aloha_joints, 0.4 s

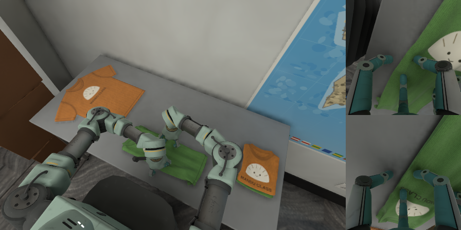R joints 90 5 -107 78 -113 87 48, 521 26 18, 0 0 -100, -100 1 0, 52, tips 0 -34 146, 30 17 147, -29 17 146. L joints 71 18 -85 119 -148 121 117, 366 27 21, 0 1 -100, 51 86 1, 52, tips 0 34 146, 29 -17 146, -29 -17 146. Torso joints 260. Base. Camera 160 -128 888, 49 21 -85, 43 -90 3
[1.239, 0.319, -1.487, 2.083, -2.591, 2.120, 2.043, 0.36, 0.000, 0.034, 0.146, 0.029, -0.017, 0.146, -0.029, -0.017, 0.146, 1.565, 0.089, -1.861, 1.359, -1.964, 1.521, 0.831, 0.36, 0.000, -0.034, 0.146, 0.030, 0.017, 0.147, -0.029, 0.017, 0.146, 0.260, 0.000, 0.000, 0.000]

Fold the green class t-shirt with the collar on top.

[1.230, 0.321, -1.492, 2.078, -2.596, 2.111, 2.040, 0.37, 0.000, 0.034, 0.147, 0.030, -0.017, 0.146, -0.030, -0.018, 0.147, 1.558, 0.086, -1.864, 1.351, -1.966, 1.516, 0.828, 0.36, 0.000, -0.034, 0.147, 0.029, 0.018, 0.147, -0.030, 0.017, 0.147, 0.259, 0.000, 0.000, 0.000]
